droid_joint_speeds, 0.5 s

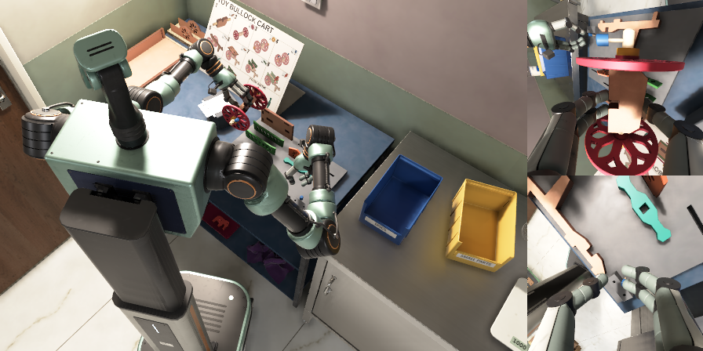R joints -5 35 110 48 -102 77, 376 -330 99, -6 20 -98, 44 -87 -21, 19, tips 0 -18 145, 12 17 147, -12 18 147. L joints 54 -17 32 36 -91 -96, 589 -96 194, -23 -68 -70, 23 66 -72, 42, tips 0 44 146, 12 -15 146, -12 -14 146. Torso joints 829. Base. Camera -459 -390 1367, 54 12 -83, 21 -98 0

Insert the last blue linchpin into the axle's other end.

[0.03, -0.08, -0.08, -0.22, -0.16, 0.61, 0.85, 0.000, 0.000, 0.000, 0.000, 0.000, 0.000, 0.000, 0.000, 0.000, 0.00, 0.00, 0.00, 0.00, 0.00, 0.00, 0.79, 0.000, 0.000, 0.000, 0.000, 0.000, 0.000, 0.000, 0.000, 0.000, 0.000, 0.000, 0.000, 0.000]
